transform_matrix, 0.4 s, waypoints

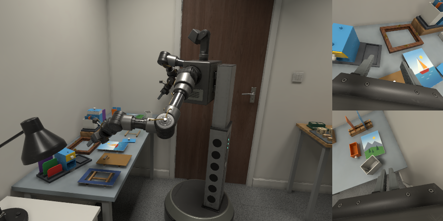R 551 -318 950, 57 10 -82, 17 -98 0, 8. L 489 609 869, 74 -13 -66, -18 -98 0, 72. Base. Camera -358 1454 1397, 41 -87 -28, -90 -43 3
right matrix: 0.806 0.174 0.566 0.551 0.141 -0.985 0.101 -0.318 0.575 -0.001 -0.818 0.950; gripper: 0.008
left matrix: 0.652 -0.179 0.736 0.489 -0.119 -0.984 -0.134 0.609 0.748 0.000 -0.663 0.869; gripper: 0.072
base: 0.000 0.000 0.000

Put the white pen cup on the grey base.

right matrix: 0.806 0.174 0.566 0.551 0.141 -0.985 0.102 -0.318 0.575 -0.002 -0.818 0.950; gripper: 0.009
left matrix: 0.642 -0.295 0.707 0.509 -0.200 -0.955 -0.217 0.453 0.740 -0.002 -0.673 0.870
